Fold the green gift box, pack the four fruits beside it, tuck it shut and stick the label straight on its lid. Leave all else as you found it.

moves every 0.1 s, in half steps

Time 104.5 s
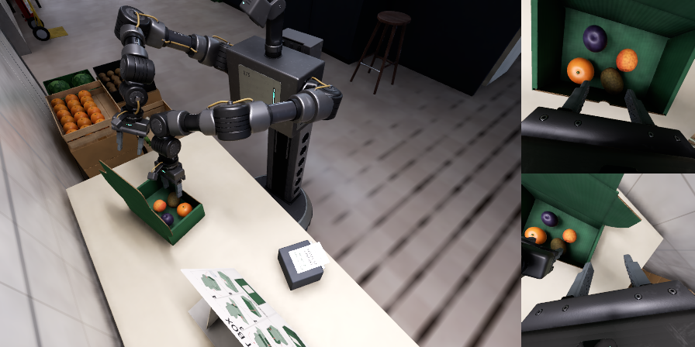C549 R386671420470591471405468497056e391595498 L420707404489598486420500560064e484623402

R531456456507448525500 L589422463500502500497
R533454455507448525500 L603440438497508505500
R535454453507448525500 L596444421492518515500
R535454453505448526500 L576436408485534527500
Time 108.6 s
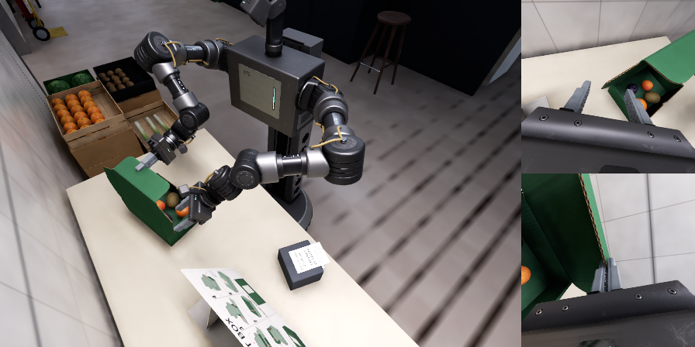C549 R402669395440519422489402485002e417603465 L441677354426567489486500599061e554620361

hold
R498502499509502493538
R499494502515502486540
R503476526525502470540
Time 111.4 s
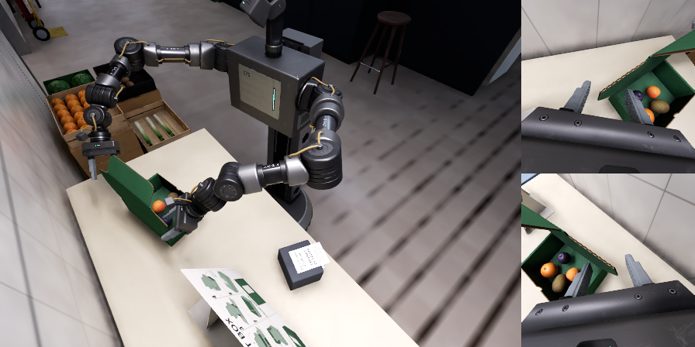C549 R364687401510567427401501487060e373626512 L430686351426567490487500599061e542625362

R502498501 L504498499
hold
hold
hold
R511500511496502501460 L501502512496502501460
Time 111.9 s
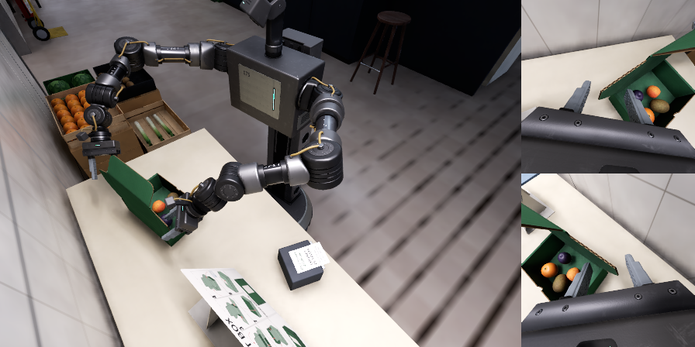C549 R365687401510567427401501487060e373626512 L431686351426567490487500599061e543624362

R524502520493504504460 L505502526495502504460
R536504532491502507460 L515502539491502507460
R543502536491500507460 L522502548490502509460
R544502531491500507473 L520504548492502508467
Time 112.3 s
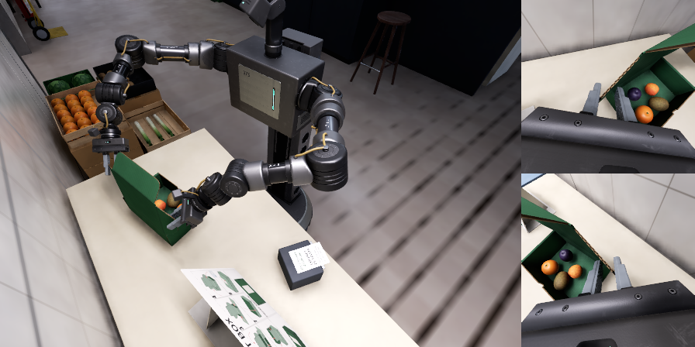C549 R371688407506564423401496488014e370627521 L433687358424563487488505599019e547626361

R533500520493500506500 L515504537495500505500
R510502514 L510504514496498501500
hold
R497498503500502500500
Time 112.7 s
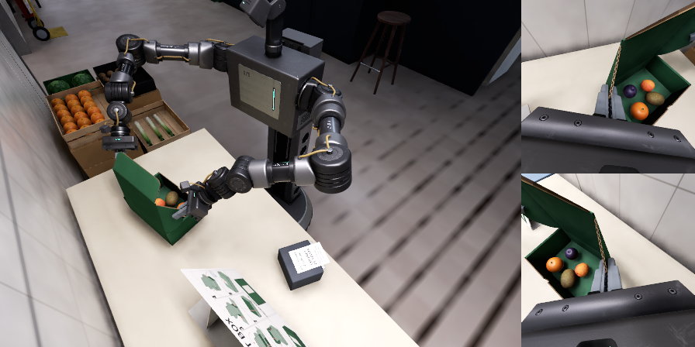C549 R376688410506561421401493488002e370628525 L435687363422561487489507599002e549627361

R496498501
hold
hold
R509502502500530500507 L500504508499470498507
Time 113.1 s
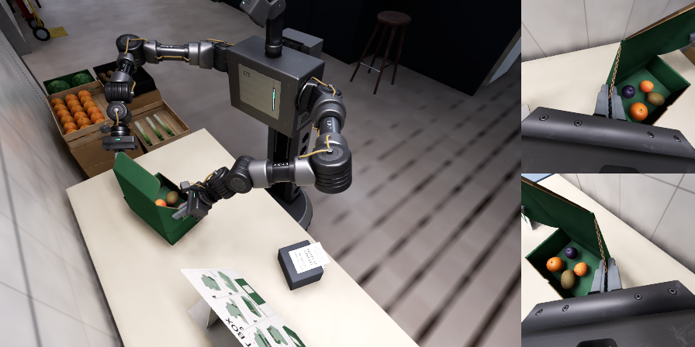C549 R376688410506561421401493487002e370628525 L435687363422561487489507599002e549627361

R521506502499558498500e507484473 L498508523502442499500
R533510505501570498500e513484442 L499512534501430498500
R532510504503566495507 L495512533502432499507
R531510498500568494500 L489512528505432503500
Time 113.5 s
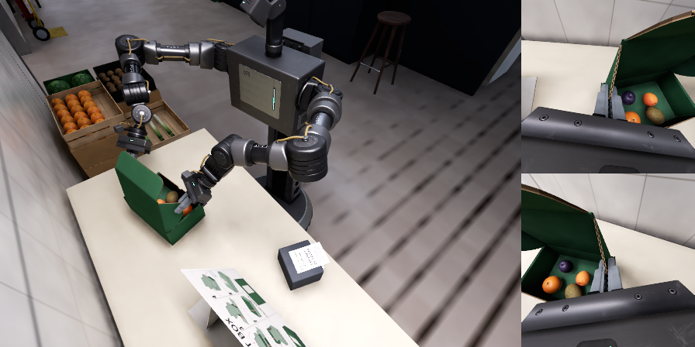C549 R381689410474561426405495530003e372626515 L435689369434561457449505586003e529621367

R531512493497568490500 L487512527508432506500
R532518497495560491500 L492518529508438506500e355482596
R531536514493534496500 L507536533502462508500e396484581
R531554529490512501500 L520554536494484510500e425490566
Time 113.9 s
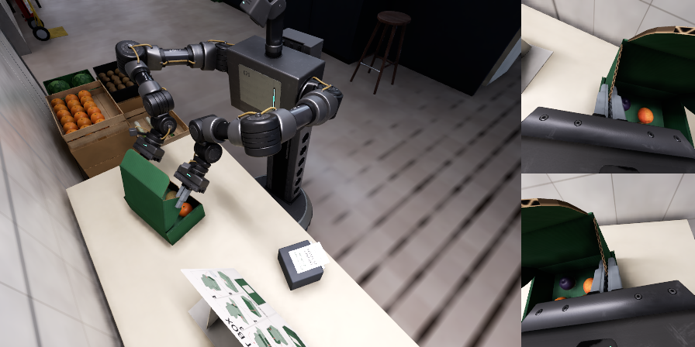C549 R388693411449560438423501564003e382622492 L433692375451560436420499560003e502617383

R525562530490502503500 L523562531492498508500e441500556
R519556522492500502500 L519554522495500505500e451502549
R509534510 L509532510e473502528
R503516503 Le491500511
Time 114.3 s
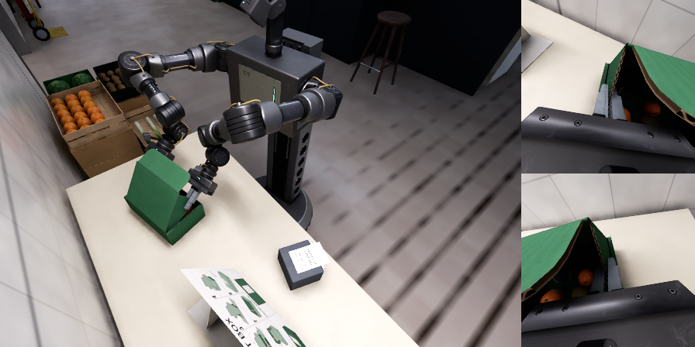C549 R391702416447554434423503564003e383630489 L437702380449554433420498560003e492617393

L502504499
hold
R500506500 L500504500
R502512501 L501510502e494500508
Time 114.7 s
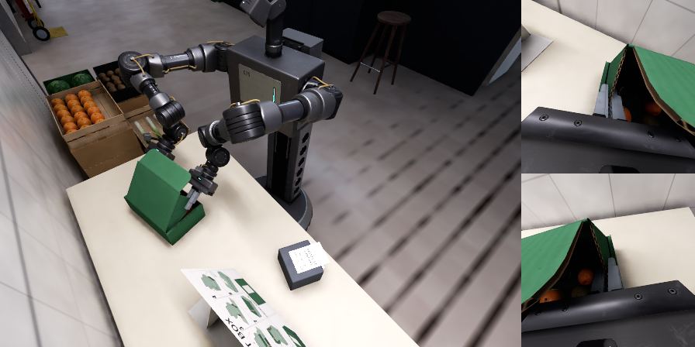C549 R392702416448554434423503564003e382630489 L437702380449554434420498560003e492617393

R503516503502500499512 L502514501e489500513
R503512503
R507506509
R519502522e512490484
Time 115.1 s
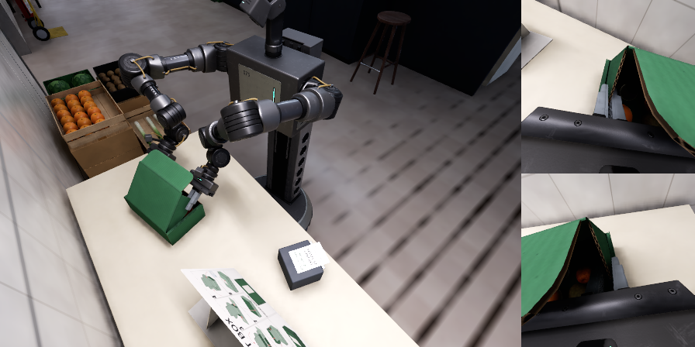C549 R392704417448555435423502564015e383631488 L438704381449554434420498560003e491617394

R530500533e528474465
R532498539e544458448
R520496542e543450455
R488488545e514446498
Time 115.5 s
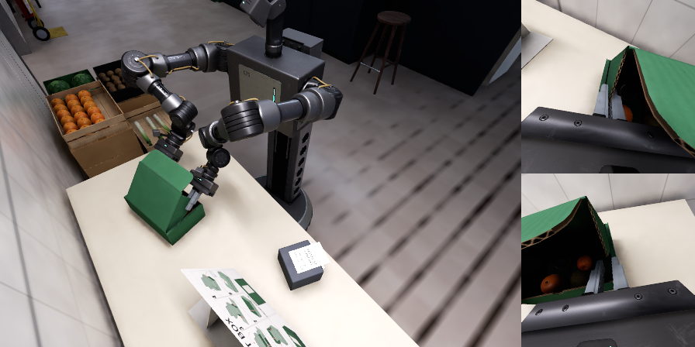C549 R398704423448555434423503563015e390624480 L438704381449555434420498560003e491617394

R455478546502502499540e468446563
R428466541505502496540e427458632
R422456526512500490540 L498502501500498500500
R433448490520498484540
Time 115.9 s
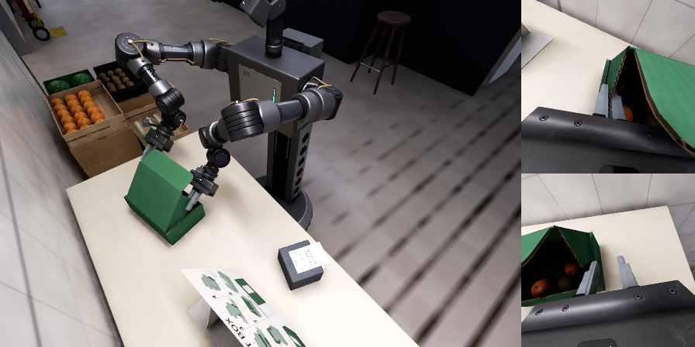C549 R386698432449559437424502564040e379616501 L438704381449555434420498560003e491617394

R450444454528496480540 L499502498
R460440432533496476500
R465442427533498476500
R469450428532498474500
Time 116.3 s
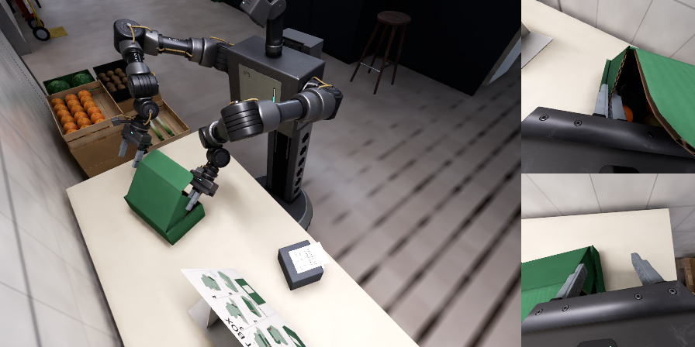C549 R377688423459575449422501563080e380608506 L438704381449554434420498560003e491617395

R479462425531498477500
R504484410520498484500e558490401
R530508392510500493500
R549530387
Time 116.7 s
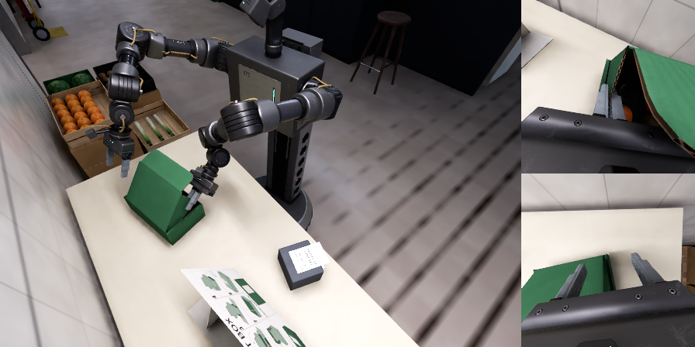C549 R375682406471588463422500562080e391606487 L437704381449554433420498560003e491617395

R559546390 L501502498500500500512
R564570408 L502502499
R561584429 L506502507
R541586462 L514500521e481490528
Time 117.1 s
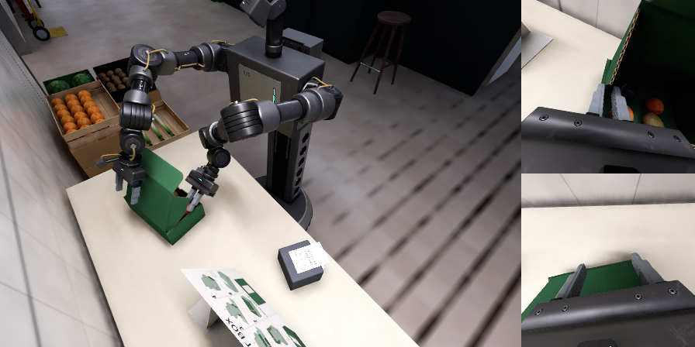C549 R389694383471589464422500562080e405617468 L438704381449555434420498560015e491617395

R518572491 L527498538e466472557
R502544506 L542496555e450464591
L553494558e451472594
R499504502 L561484525e474466570
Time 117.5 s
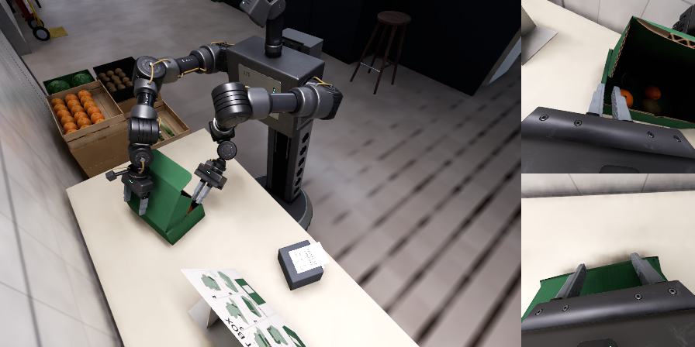C549 R391704382471589464422500562080e406623465 L446704390449554434420498560015e482612410

R501506502 L563474489502500499497e506456521
R499520498 L563458474510504499500e553432460
R499534496 L554448485522508498497
R496544495 L527442509532516497500
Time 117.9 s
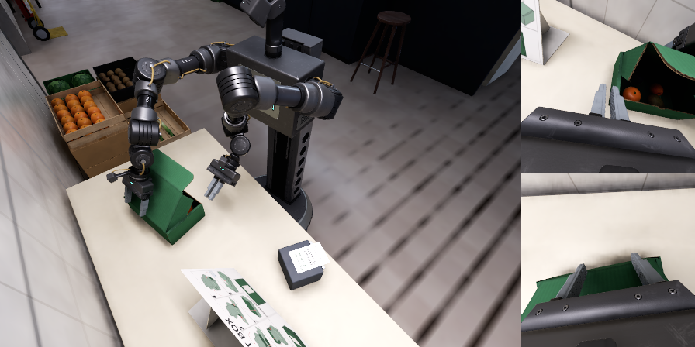C549 R391706382471589464422500562080e406625464 L457698388448558437421495561010e492599405

R496540493 L500440531541522497497
R496526495498500501500 L485438544547526497500
L478434550549526497497
L473434553549528499500
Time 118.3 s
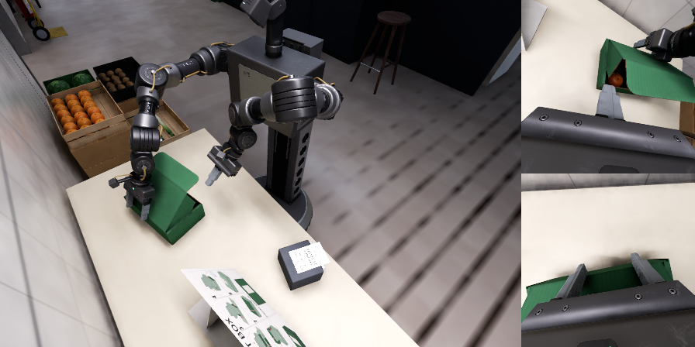C549 R390712381471589464422500562080e406629463 L457684396442575468431476569000e527591380

L469438554549528499500
L455448554545526498500e553516473
L436464555535520499500
L407490555520512499500
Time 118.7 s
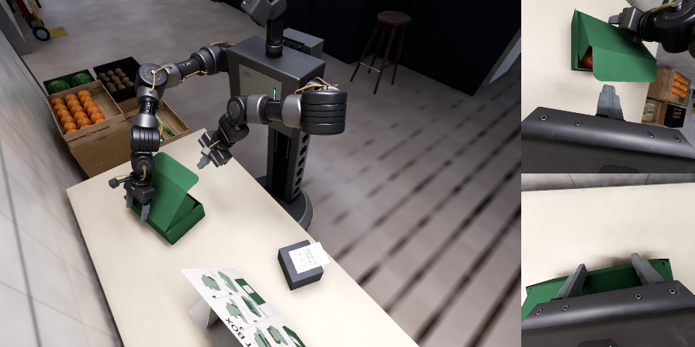C549 R390712381471589464422500562080e406629464 L449674406440580501442456569000e538594375

L387516550
L395526540e398518535
L421522528501500502500
L457510516
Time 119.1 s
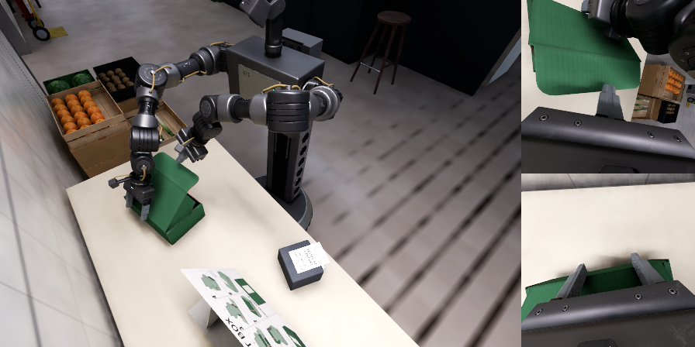C549 R390712381471589464422500562080e406629463 L429677415441581506444454569000e519598381

hold
hold
hold
L500522500
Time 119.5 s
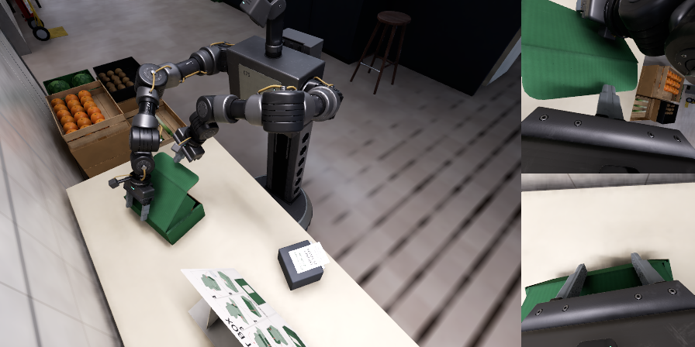C549 R390712381471589464422500562080e406629463 L427678416441580506444454568000e517598381

L501544502
R500504500 L500560500
L496560495
L492554488
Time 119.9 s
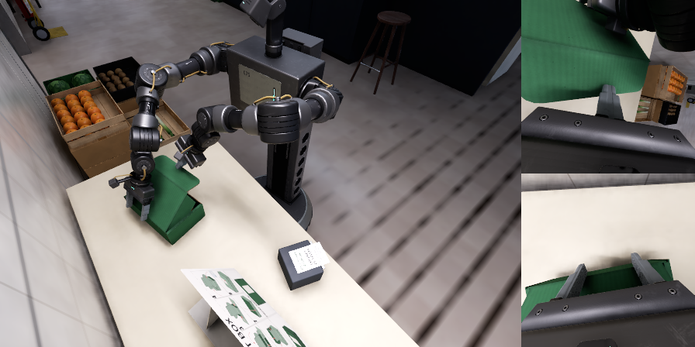C549 R390712381471589464422500562080e406629463 L427688416440580506444454569000e514606379

L486544481e486530496
L480536474
L477528471
L477520469
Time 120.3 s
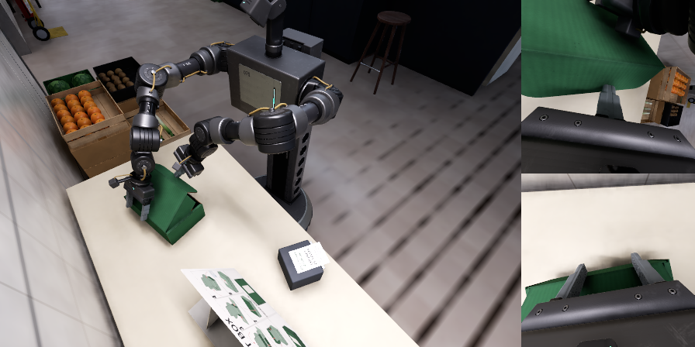C549 R390712381471589464422500562080e406629463 L425695413441580506444453569000e512612378

R500506500 L477514471
R496516495 L483520478
R490528488 L490530486
R488538487 L499536496
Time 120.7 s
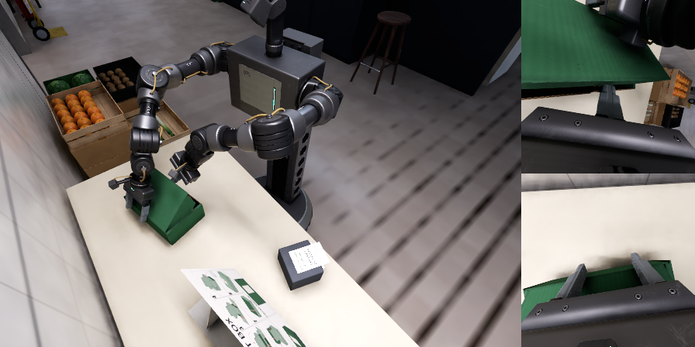C549 R389714380471589464422500562080e407631462 L421700408441580506444453569000e511616377

R488538487 L502536501
R491538490 L505536505
R493538491 L506532507
R493536491 L502524501
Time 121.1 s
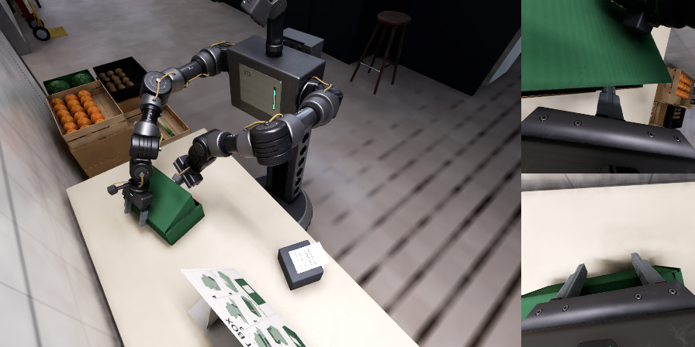C549 R387718378471588463422500562080e409635460 L423706410440580506444453569000e510621376

hold
hold
hold
hold
